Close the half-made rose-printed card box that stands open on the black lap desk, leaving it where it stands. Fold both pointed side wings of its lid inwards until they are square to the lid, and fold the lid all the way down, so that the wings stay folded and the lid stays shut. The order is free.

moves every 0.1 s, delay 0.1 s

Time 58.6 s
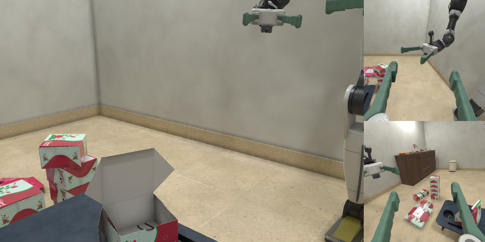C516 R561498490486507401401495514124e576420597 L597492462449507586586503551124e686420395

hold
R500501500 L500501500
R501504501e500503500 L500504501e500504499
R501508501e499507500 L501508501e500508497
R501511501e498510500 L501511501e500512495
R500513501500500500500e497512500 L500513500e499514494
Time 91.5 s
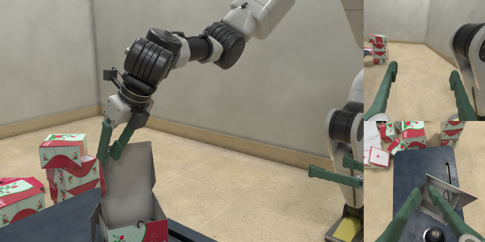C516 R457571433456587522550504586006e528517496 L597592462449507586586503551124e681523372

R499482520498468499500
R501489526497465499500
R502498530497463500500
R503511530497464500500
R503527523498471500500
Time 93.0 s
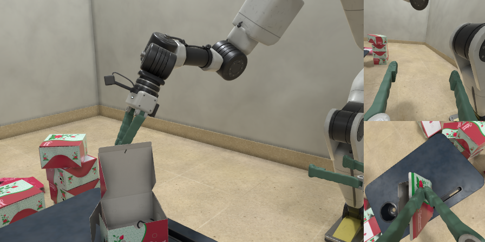C516 R460580445460587470458511590000e537530529 L597592462449507586586503551124e681523372

R510513470e500500488
R510517472e499500489
R509520475e498499491
R508524478e499499492
R507527481
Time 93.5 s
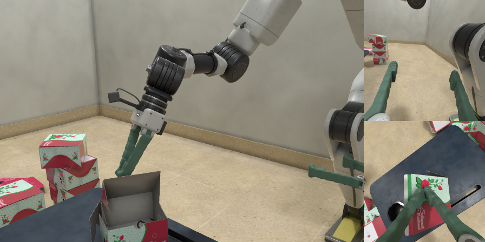C516 R466589430461587471458511590000e536529522 L597592462449507586586503551124e681523372

R505528484
R504528490
R503524494
R502518497
R501513498
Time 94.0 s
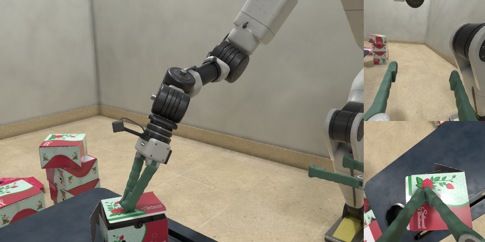C516 R468604424460587471458511590000e536529518 L597592462449507586586503551124e681523372

R500507499
hold
hold
R501490501500500500540
R503478502500500500540
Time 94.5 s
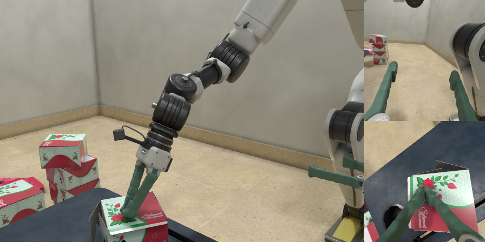C516 R468606424460587470458512590000e536529518 L597592462449507586586503551124e681523372

R507463505500500500540e506505509
R511451507500500500540e511508507
R513444508500500500540e515509499
R513443509500500500540e521512485
R511452510501500500540
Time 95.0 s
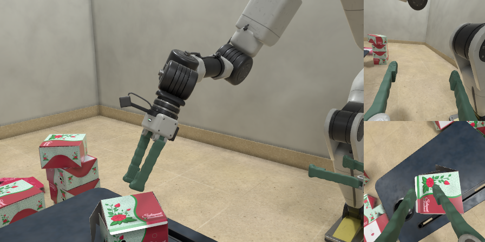C516 R474581427460586470458512590054e543533519 L597592462449507586586503551124e681523372

R509463508501500500540
R505478504501500499540
R502492501501501499534
hold
hold
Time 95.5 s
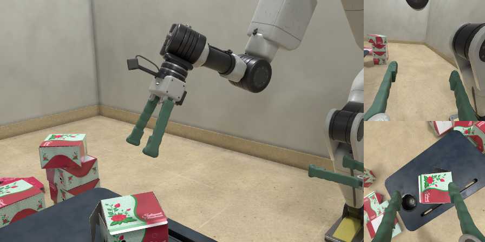C516 R477568430460587470458512590124e551536508 L597592462449507586586503551124e681523372

R500500500
hold
hold
hold
hold
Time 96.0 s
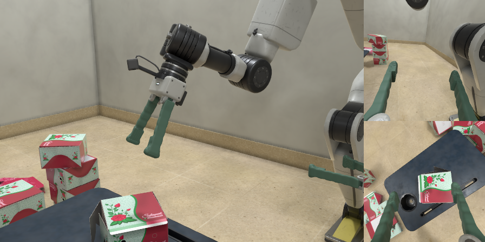C516 R477568430460587470458512590124e551536508 L597592462449507586586503551124e681523372

hold
hold
hold
hold
hold
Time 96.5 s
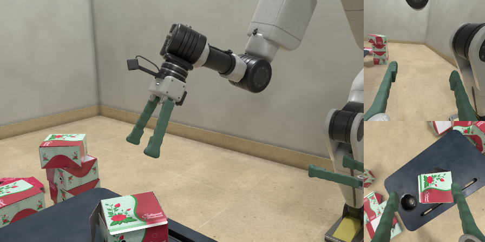C516 R477568430460587470458512590124e551536508 L597592462449507586586503551124e681523372

done
